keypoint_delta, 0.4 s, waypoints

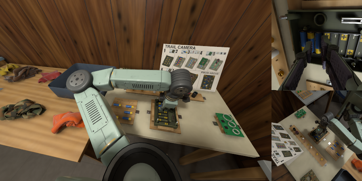R 163 441 302, 4 97 25, -17 25 -95, 18. Base. Camera 489, 0 71 70, 100 0 0

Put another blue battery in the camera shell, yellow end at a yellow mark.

R426468505498507482496501469
